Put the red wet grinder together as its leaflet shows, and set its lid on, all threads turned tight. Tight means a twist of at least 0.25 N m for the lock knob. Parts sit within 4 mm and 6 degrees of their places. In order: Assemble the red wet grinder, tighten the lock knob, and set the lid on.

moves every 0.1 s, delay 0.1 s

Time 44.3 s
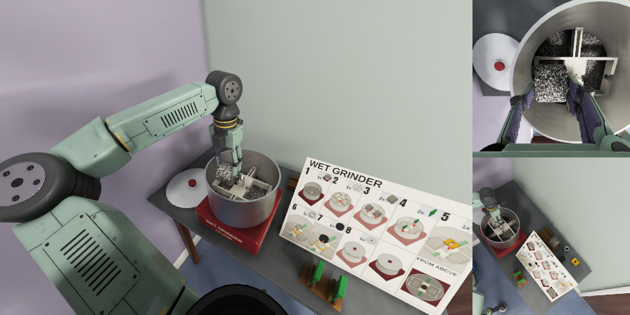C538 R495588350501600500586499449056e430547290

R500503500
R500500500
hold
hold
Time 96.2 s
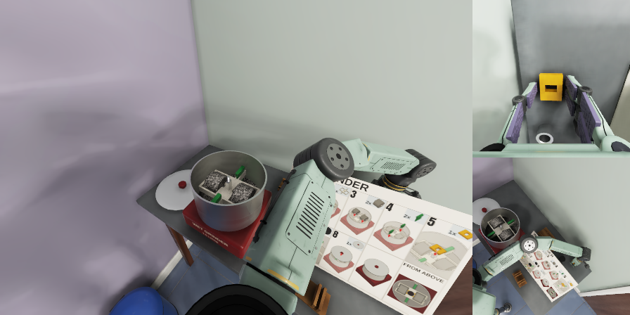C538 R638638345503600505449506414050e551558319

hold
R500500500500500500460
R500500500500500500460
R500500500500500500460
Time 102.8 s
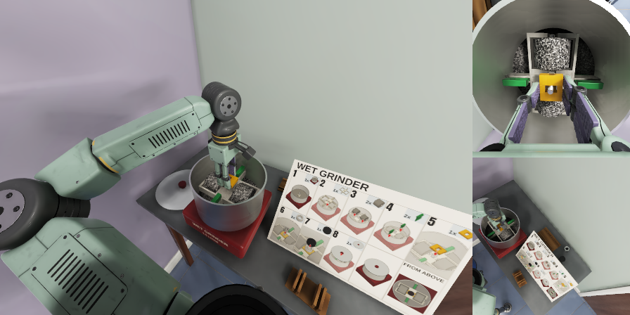C538 R496590340503600504449505414039e424554285

R500506500
R500506500
R500505499
R500505499
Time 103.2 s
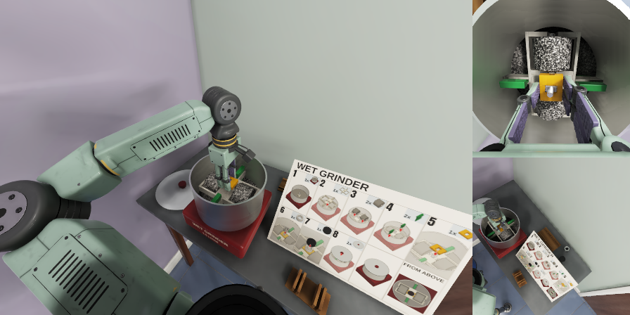C538 R496592340503600504449505414039e424555285

R500505500
R500506500
R500506500
R500506500
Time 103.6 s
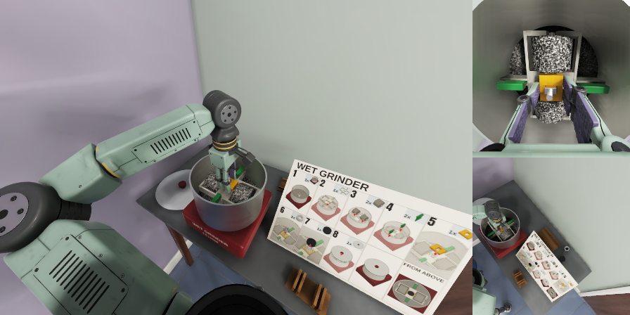C538 R496594340503600504449505414039e423556285

R500505500
R500505499
R500504499
R500503500
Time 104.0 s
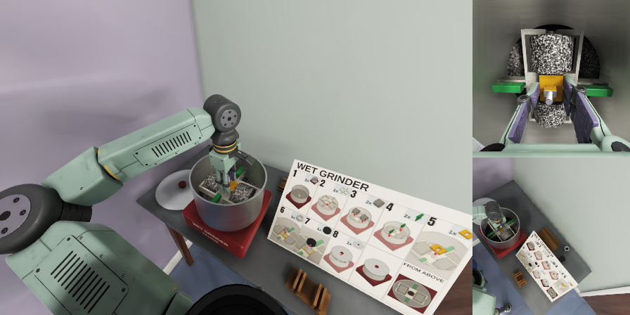C538 R496596340503600505449506414039e423557285

hold
hold
hold
R500500499500500500511
hold
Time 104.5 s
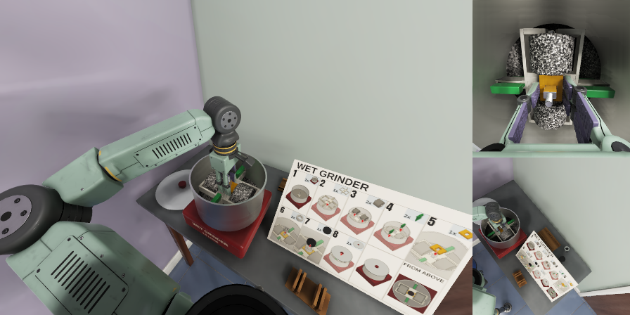C538 R496597340503600504449505414039e423558285

hold
hold
hold
hold
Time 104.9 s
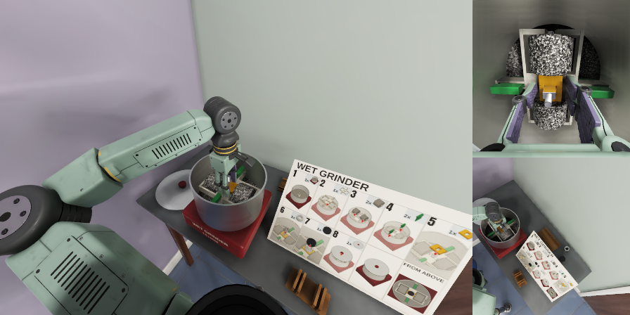C538 R496597340503600504449505414051e423558285

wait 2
R500490501
R500479501
R502468501500503500500
R506464502500505501506
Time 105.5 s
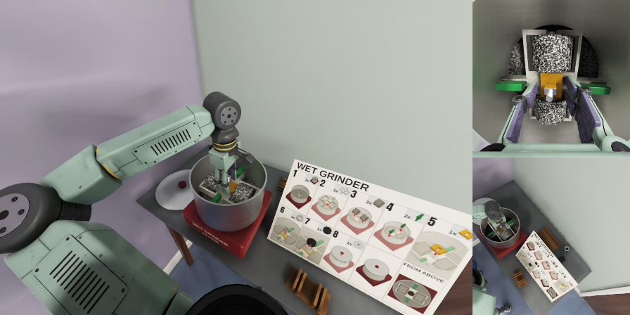C538 R496593340503600504449505414051e424556285

R516464507500508501500
R527471511500510501500
R539480517501513501500
R547486521501514502500
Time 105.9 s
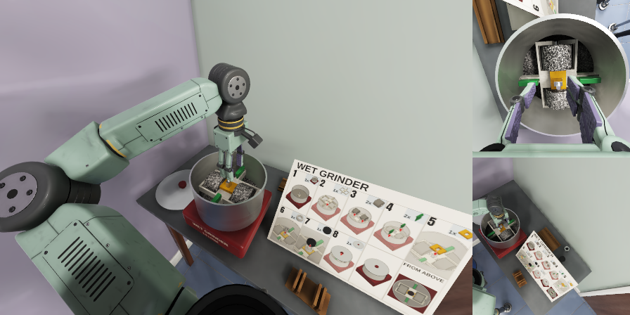C538 R501579342503600504441505420057e430548291

R550491522501514502500
R551492522501514501500
R550492522501514501500
R550492522501514501500
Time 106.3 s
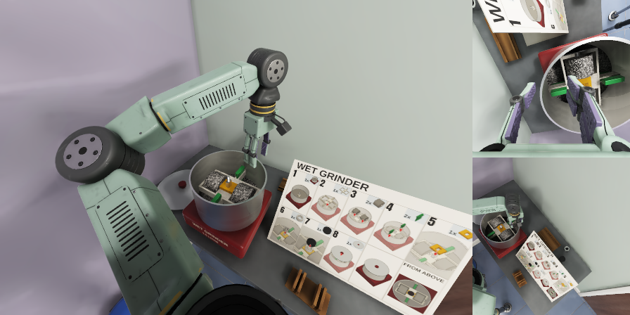C538 R521574351501600504426504433057e446543307

R552494521502514501500
R554498519502514501500
R554505516502515501500
R552512513502514500500
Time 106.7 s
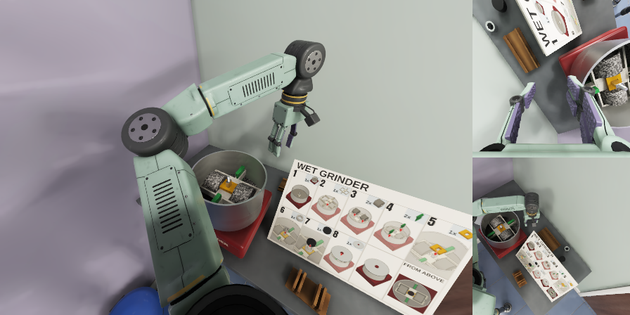C538 R545572360500600505413502452057e470540322

R551519510502514500500
R550525507502514500500
R548531504502515501500
R545535503502514500500
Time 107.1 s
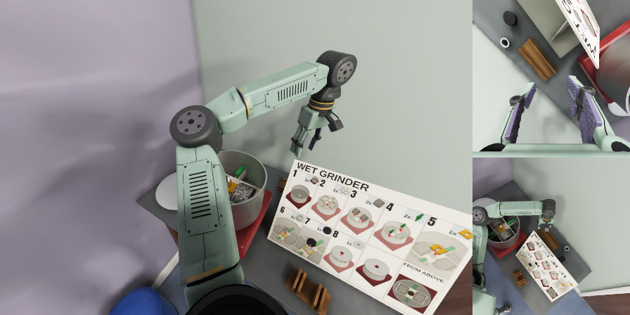C538 R564578363500600507405502468057e483543327

R543538501502514500500
R542540500502514500500
R540540499502514500500
R536537499502513500500
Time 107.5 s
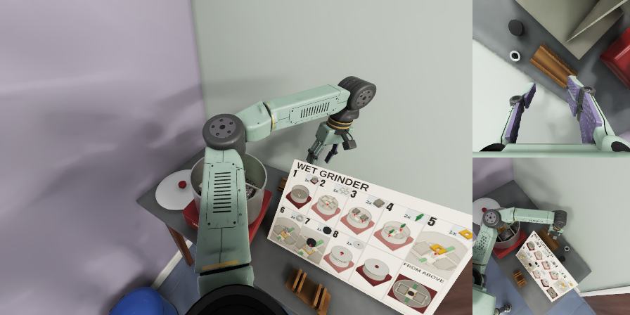C538 R582593364500600509401501488057e497550332

R524526499501509500500
hold
hold
hold
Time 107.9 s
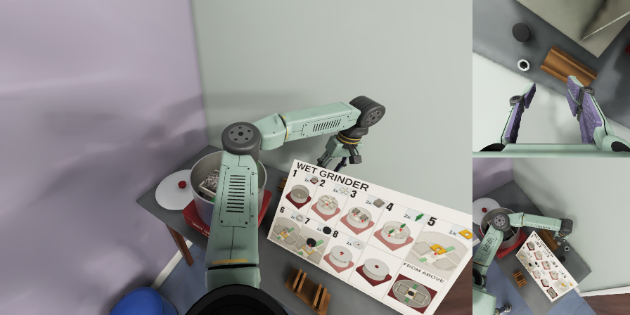C538 R592603363501599510400501501057e505555333

hold
Re499496499
R500500500e499484495
Re500472491
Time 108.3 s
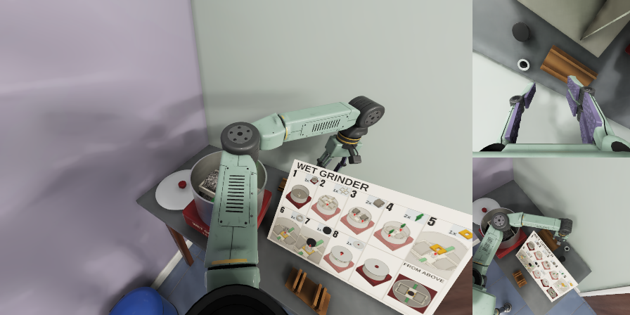C538 R592603364501599510400501501057e505553333

Re501467488
Re503465486
Re505467485
Re507469484
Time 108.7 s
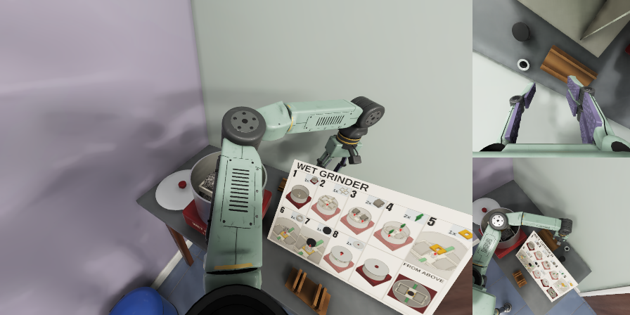C538 R592603364501599510400501500057e505543329

R500500500e508472484
Re505483489
hold
hold
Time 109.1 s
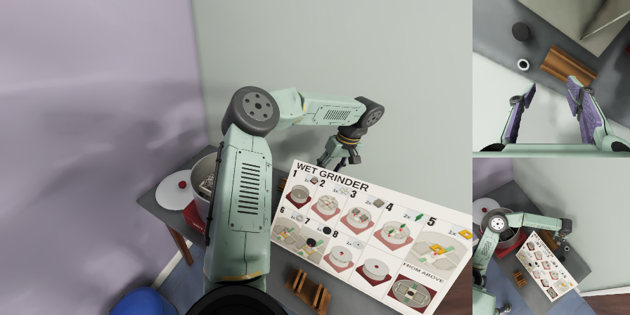C538 R592603364501599510400501500057e508532323

hold
R515516499501506500500e508521512
R530532498501511500500e519543522
R538543497501514501500e525554523
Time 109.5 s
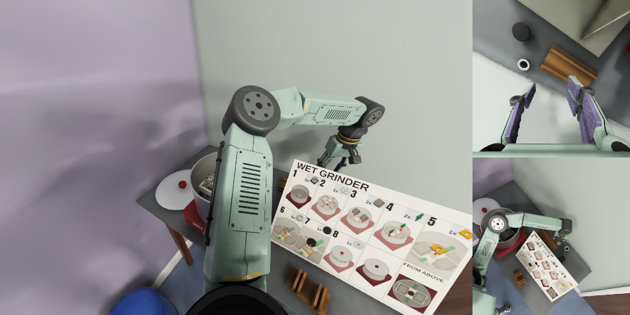C538 R596607364502599511400501506057e512540328

R535540497502513500500e526542514
R531535496502512500500e525530506
R526530497502510500500
R521524498501508500500
